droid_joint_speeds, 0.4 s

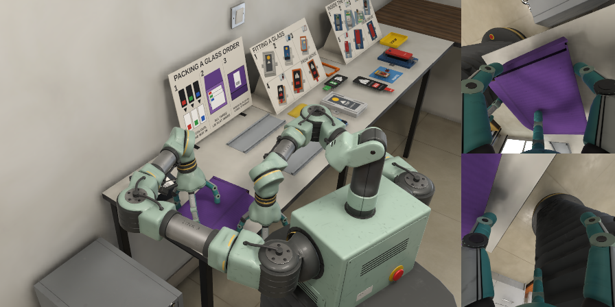R joints 95 4 -93 122 -120 103 60, 306 49 49, 0 0 -100, -90 -43 1, 142, tips 0 -81 147, 71 41 146, -71 41 146. L joints 94 34 -91 92 -114 116 49, 492 164 79, -19 -7 -98, 85 48 -20, 124, tips 0 71 147, 60 -35 147, -60 -34 147. Torso joints 255. Base. Camera -510 704 1134, 67 -44 -60, -55 -83 0

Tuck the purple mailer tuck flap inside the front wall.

[-0.06, -0.01, -0.08, -0.12, -0.05, -0.06, -0.08, 0.00, 0.000, 0.000, 0.000, 0.000, 0.000, 0.000, 0.000, 0.000, 0.000, -0.01, 0.01, 0.02, 0.00, 0.02, -0.01, 0.00, 0.13, 0.000, 0.000, 0.000, 0.000, 0.000, 0.000, 0.000, -0.003, 0.001, 0.000, 0.000, 0.000, 0.000]
